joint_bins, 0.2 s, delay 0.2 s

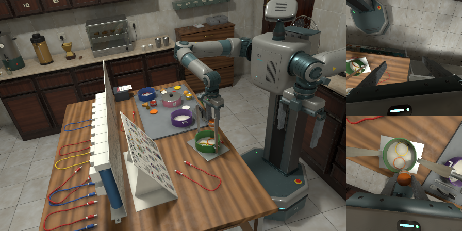R joints 101 12 -100 102 -81 81 86, 536 33 120, -1 -1 -100, 4 -100 1, 47. L joints -19 123 22 100 121 -85 21, 506 502 305, 0 0 -100, 0 100 0, 128. Torso joints 688. Base. Camera 1219 963 915, -37 -76 -53, -86 49 -11

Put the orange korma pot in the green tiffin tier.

125 127 127 124 126 127 126 75 128 128 128 128 128 128 128 255 128 128 128 128
